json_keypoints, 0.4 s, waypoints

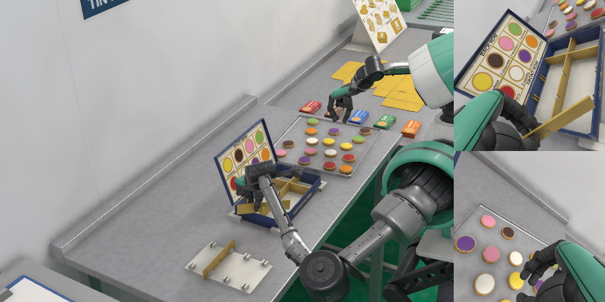R 477 -339 131, 0 0 -100, 99 -10 1, 16, tips 15 31 125, 24 63 125, 6 62 125, -10 40 66, -22 39 59. L 509 175 93, 10 -3 -99, -67 73 -9, 0, tips 15 -40 124, 24 -52 125, 6 -53 125, -10 -42 56, -22 -41 51. Base. Camera -230 1365 1089, 49 -71 -50, -84 -53 -7
{"right": {"points": [476.4, -338.6, 251.0, 458.9, -337.3, 130.9, 495.1, -341.0, 131.1], "thumb": [15.4, 31.0, 124.6], "index": [23.7, 62.6, 125.4], "middle": [6.4, 62.5, 125.1], "ring": [-9.9, 40.2, 66.1], "little": [-21.7, 38.9, 59.5]}, "left": {"points": [497.5, 178.6, 212.6, 502.5, 181.9, 92.3, 516.0, 167.2, 94.2], "thumb": [15.1, -39.6, 124.1], "index": [24.2, -52.4, 125.4], "middle": [5.9, -52.9, 125.4], "ring": [-10.1, -42.2, 56.2], "little": [-21.7, -41.4, 50.8]}, "base": [0.0, 0.0, 0.000]}

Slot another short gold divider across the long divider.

{"right": {"points": [476.4, -339.0, 250.9, 458.6, -337.5, 130.8, 495.3, -341.2, 131.0], "thumb": [15.3, 30.5, 123.9], "ring": [-10.0, 40.5, 65.4], "little": [-21.5, 38.9, 59.5]}, "left": {"points": [521.0, 71.8, 214.8, 529.6, 74.7, 94.7, 535.0, 55.5, 96.3], "thumb": [17.2, -54.8, 118.7], "index": [22.3, -45.0, 122.8], "middle": [5.4, -45.4, 121.8], "ring": [-10.6, -41.8, 56.8], "little": [-21.3, -41.4, 50.7]}, "base": [0.0, 0.2, 0.000]}
